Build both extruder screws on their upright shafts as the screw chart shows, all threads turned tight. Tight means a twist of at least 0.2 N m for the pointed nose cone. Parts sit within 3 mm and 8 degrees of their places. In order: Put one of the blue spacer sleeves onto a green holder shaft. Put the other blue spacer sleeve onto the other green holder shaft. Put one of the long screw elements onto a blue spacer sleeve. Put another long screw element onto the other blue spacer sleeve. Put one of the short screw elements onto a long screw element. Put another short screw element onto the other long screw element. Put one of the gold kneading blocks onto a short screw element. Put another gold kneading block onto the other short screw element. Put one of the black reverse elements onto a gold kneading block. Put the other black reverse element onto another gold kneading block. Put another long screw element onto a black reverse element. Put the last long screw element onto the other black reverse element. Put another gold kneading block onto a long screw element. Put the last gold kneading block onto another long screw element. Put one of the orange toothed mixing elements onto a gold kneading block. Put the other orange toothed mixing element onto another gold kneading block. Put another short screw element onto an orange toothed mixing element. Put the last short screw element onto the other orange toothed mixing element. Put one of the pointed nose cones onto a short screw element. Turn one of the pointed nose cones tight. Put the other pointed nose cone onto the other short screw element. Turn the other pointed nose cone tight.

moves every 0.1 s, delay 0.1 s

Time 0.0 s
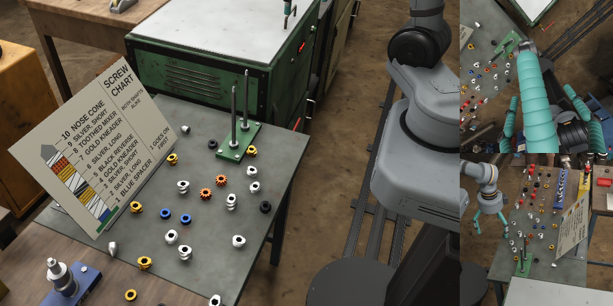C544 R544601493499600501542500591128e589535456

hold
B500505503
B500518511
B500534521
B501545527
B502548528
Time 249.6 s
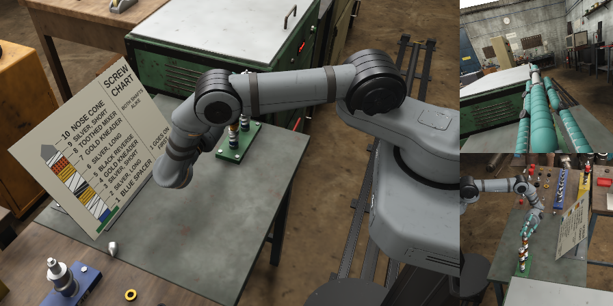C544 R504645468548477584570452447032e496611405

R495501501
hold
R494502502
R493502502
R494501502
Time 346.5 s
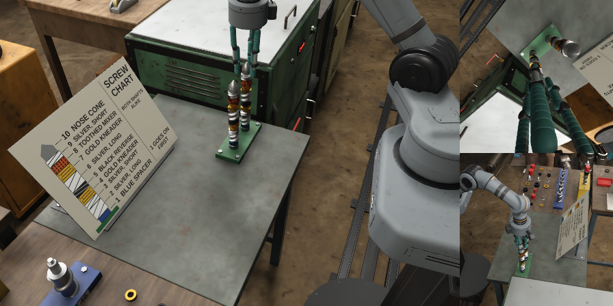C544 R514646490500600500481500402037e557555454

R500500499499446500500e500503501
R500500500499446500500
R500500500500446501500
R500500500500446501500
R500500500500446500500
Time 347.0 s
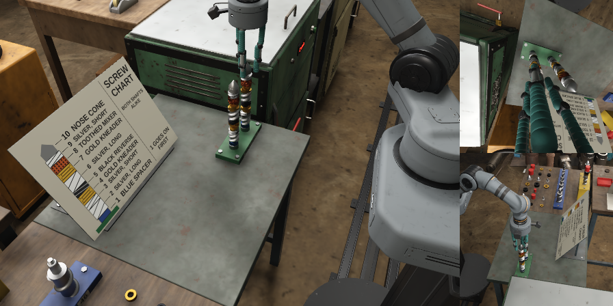C544 R514646489500600500573500432037e557555454

R500500501500446500500
R499500500499445500500e500503501
R500500500499445500500
R500500500500446500500
R500500500500446500500
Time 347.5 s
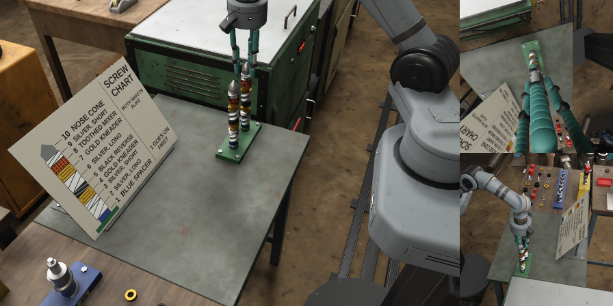C544 R514646490501600500596499527037e557556454

R500500500499446500500
R500500500499446500500
R500500500499446501500e502503501
R500500500500446501500
R500500500500446500500
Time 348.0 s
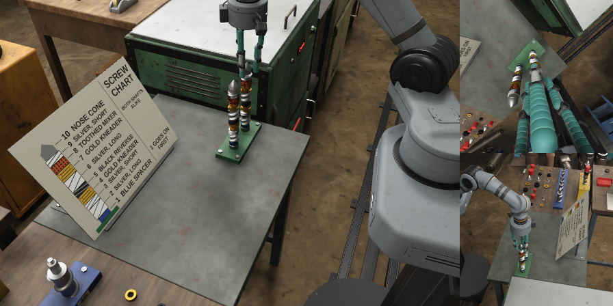C544 R513646490500600500537500593037e557556454

R499500499500446500500
R499500500500446500500
R501500501500446500500
R501500500499446500500
R500500500499446500500
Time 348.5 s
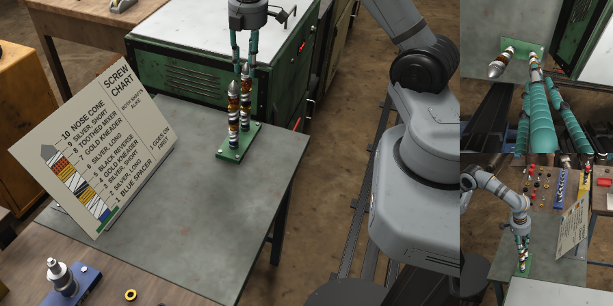C544 R514646490500600501441499581037e557555454

R499501500500446500500e501504501
R500500500500446500500
R501500500500446500500
R500500500500450500500
R499500500500469500500
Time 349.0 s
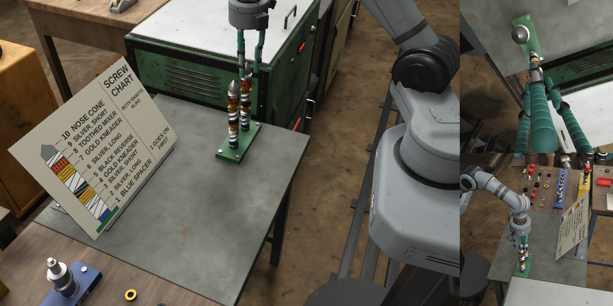C544 R514646490500600500401500485037e557556454

R500500500500488500500
hold
R500500500500500500483
hold
hold
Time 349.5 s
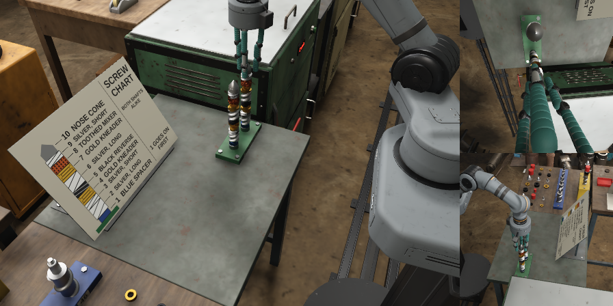C544 R513646490500600500403500474031e557556454

hold
hold
hold
R500500500500504500493
R500500501500523500504
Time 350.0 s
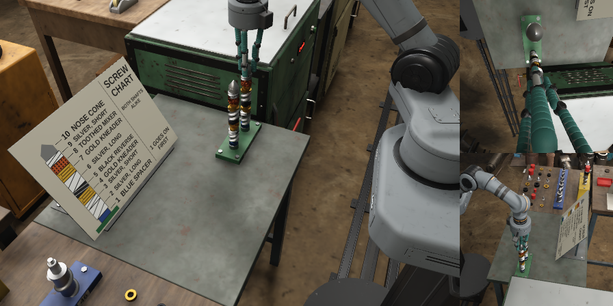C544 R514646489500600500403500476026e557556454

R500500501500544500500
R500500501501553500500
R500500501501555500500e501502500
R500500501500556500500
R500500501500556500500
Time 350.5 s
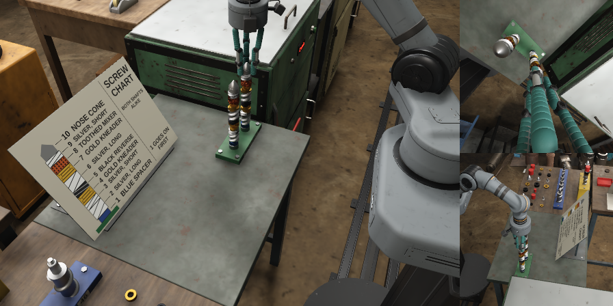C544 R514646489500600501417499556026e557556454

R500500501500555500500
R500500501500555500500
R500500501500555499500
R500500501500555499500e499502501
R500500500500555500500
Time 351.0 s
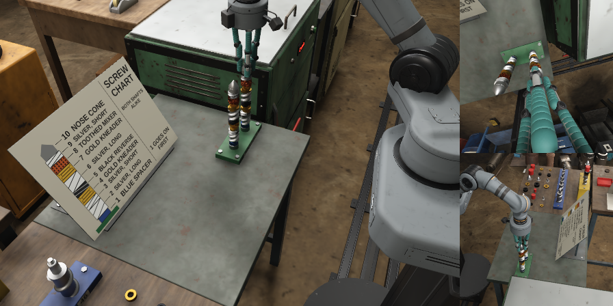C544 R514646489500600500506500600026e557555454

R500500500501555500500
R500500500501556499500
R500500501500556500500e502502501
R500500500500555500500
R500500500500555500500
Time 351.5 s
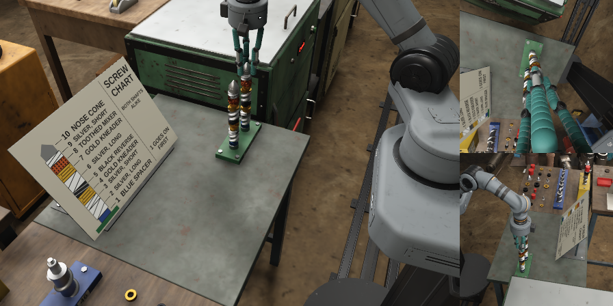C544 R514647489500600500593500537026e557556454

R500500500500555499500
R500500500500555499500
R500500500501556499500e501501499
R500500500501555499500
R500500500500555500500
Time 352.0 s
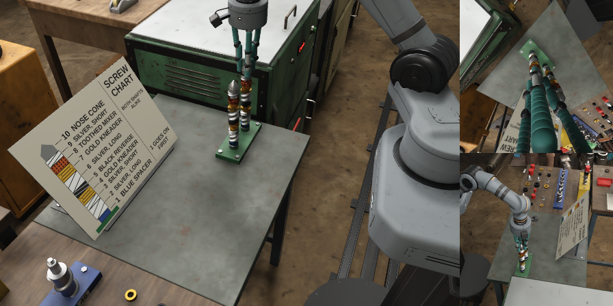C544 R514647489500600500585500447026e557556454

R500500500500556500500
R500500500500555499500
R500500500500555499500
R500500500501555499500e501502499
R500500500500555499500
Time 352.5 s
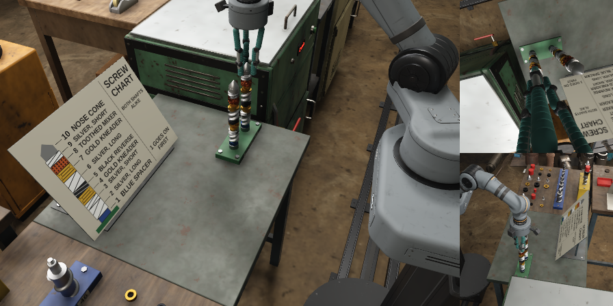C544 R514647489500600500488500401026e557555454

R500500501500556500500
R500500501500552500500
R500500501500532499500
R500499500500511499500
R500499500500502500500
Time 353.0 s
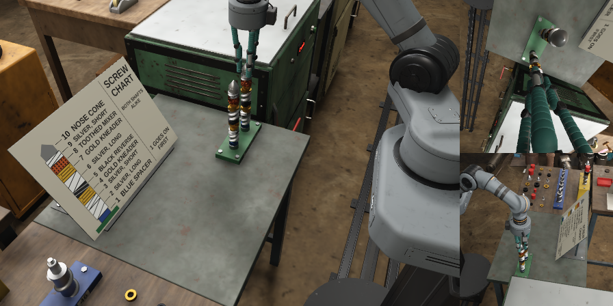C544 R514647489500600500427500432026e557555454

hold
hold
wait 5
R500499500500500500511
hold
hold
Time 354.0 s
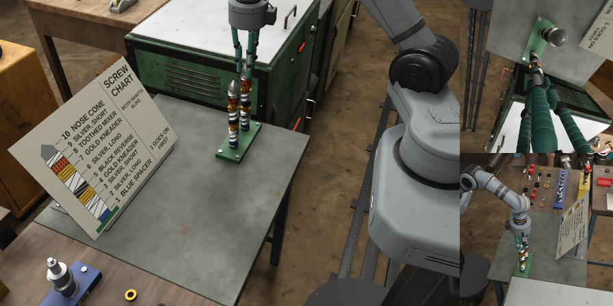C544 R514646490500600500426500432031e557555454

hold
R500500500
hold
R500500500500488500500
R500500500500466500500
R500499500500451500500
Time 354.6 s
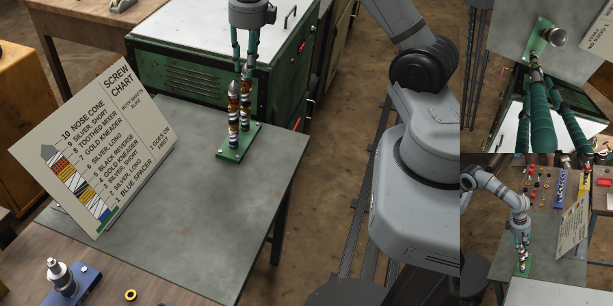C544 R514646490500600500436500423037e557555454

R500499500500446500500
R500500500500446500500e502503500
R500500500499446500500
R500499500499446501500
R500499500499446501500
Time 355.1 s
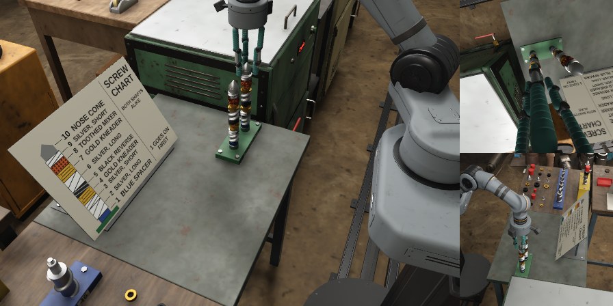C544 R514646490500600500531500405037e557556454

R500500500500446500500
R500500500500446500500
R500500500500445500500
R500500500500445501500
R500500500499446500500e502503500
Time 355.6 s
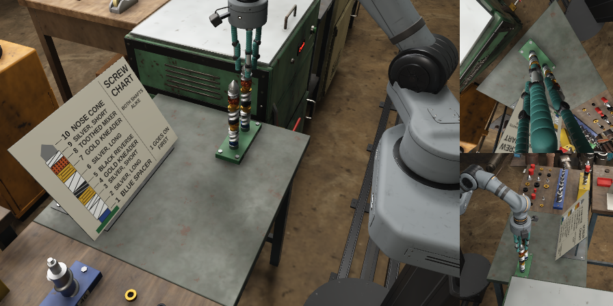C544 R514646490500600500597500477037e557555454

R500500500499446500500
R500500500499446500500
R500500500500446500500
R500500500500446500500
R500499500500446500500
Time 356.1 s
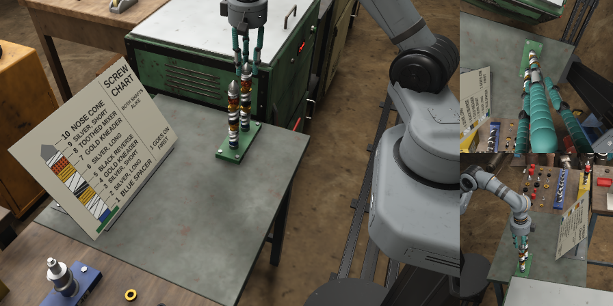C544 R514646489501600500571499570037e557555454

R500500500499446500500
R500500500499446500500e502503501
R500500500500446500500
R501500500500446501500
R500500500499446500500
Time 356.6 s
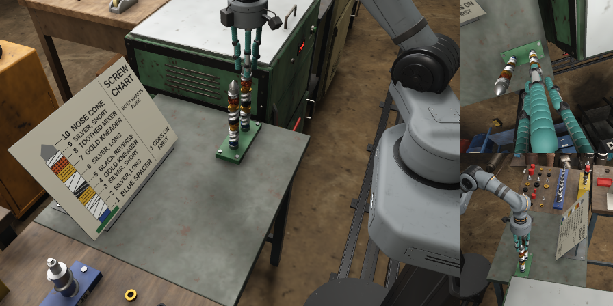C544 R514646490500600501488499599037e557556454

R499500500499446500500
R499500500500446500500
R500500500500446500500
R501500500500446500500e502503500
R500500500500446500500
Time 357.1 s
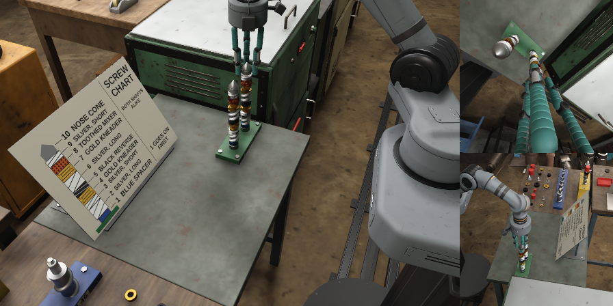C544 R513646489500600500406500533037e557556454

R500500500500458500500
R500500500500480500500
R500500500500495500500
hold
R500500500500500500483
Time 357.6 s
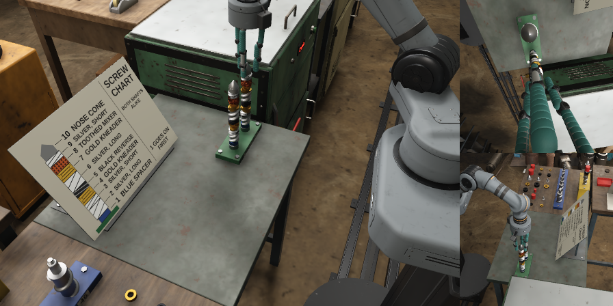C544 R514646489500600501401500484037e558556454

hold
hold
hold
hold
hold
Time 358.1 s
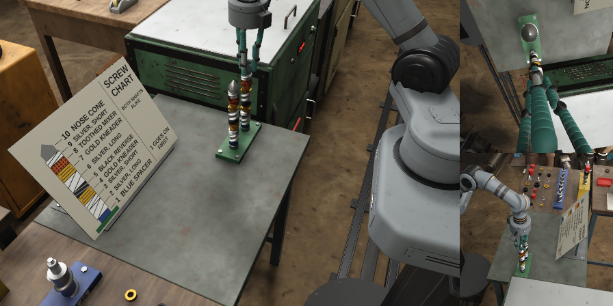C544 R514646489500600501401500484026e558556454

R500500500500513500500
R500500500500534500500
R500500500500548500500
R500500500500553500500
R500500500500553500500
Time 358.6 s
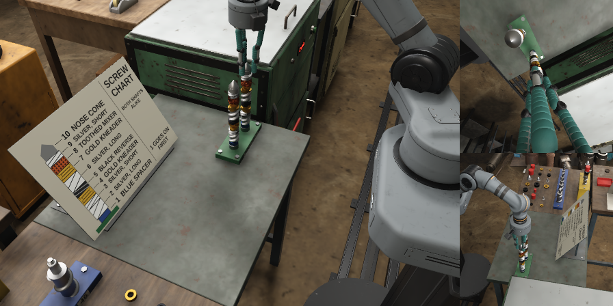C544 R514646489500600500404500527026e557555454

R500500500500553500500e501503501
R500500500500554500500
R500500500500554500500
R500500500500553499500
R500500500500553499500
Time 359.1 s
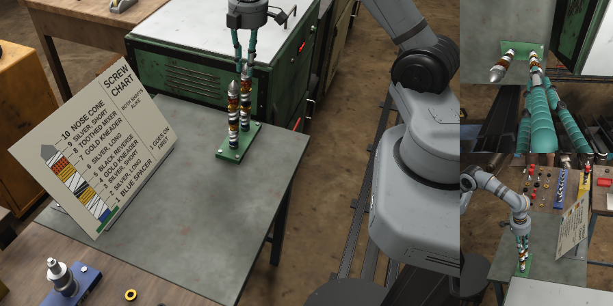C544 R514646489500600500481500598026e557556454

R500500500500554499500
R500500500501554500500e500502501
R500500500501553500500
R500500500500553500500
R500500500500554500500
